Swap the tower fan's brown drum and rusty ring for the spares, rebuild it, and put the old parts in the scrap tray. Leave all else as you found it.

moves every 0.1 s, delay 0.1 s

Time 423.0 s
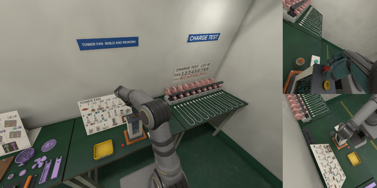C537 R493631367500600500596500472013t512525605i521549605m505551605e509564310

hold
hold
hold
R501499500500513500500
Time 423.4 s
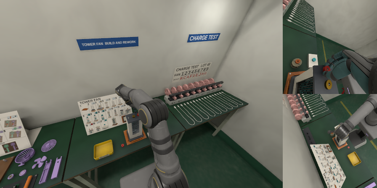C537 R493631367500600500593500462013t511525604i521549605m505552605e508565311

R501499500500524500500
R501500500500529500500t507515496
R501500500500525500500
R501500499500516501500
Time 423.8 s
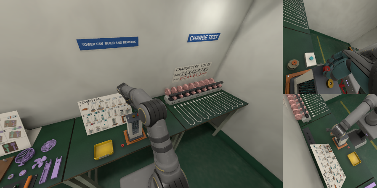C537 R493631367500600500580500441013t511525604i521549605m505552605e507568314

Rt509515496
hold
hold
R501500500500499500500t507511497i498497499m499493497
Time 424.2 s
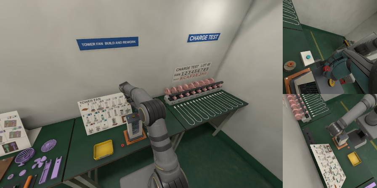C537 R493631367500600500574500433013t511525605i521549605m505552605e508568315

R501499500500496500500t502504499i499499500m500498499
R501499500500494500500t500499500i500501500m500501500
R501498500500489500500t501499500i501502500
R500498500500472500500t501499500i500502500m500502500e504490489
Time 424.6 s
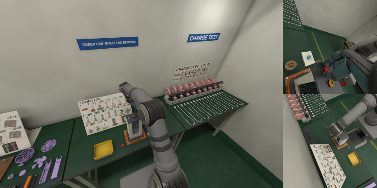C537 R493631367500600500579500438016t510523605i521550605m505553605e508568314

R500497500500453500500t501498500i500503500m500502500
R501498501500439500500t501495500i500507500m500506500
R500498500500433500500t501495500i500508500
R500499500500432500500t502497500i499506500
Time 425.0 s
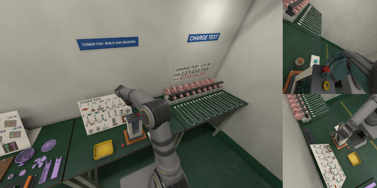C537 R493631367499600500600501497026t511519605i521556605m505558605e511560305

R500499500500432500500t502500500
R500499500501432500500
R500499500501432500500
R500499500500432500500
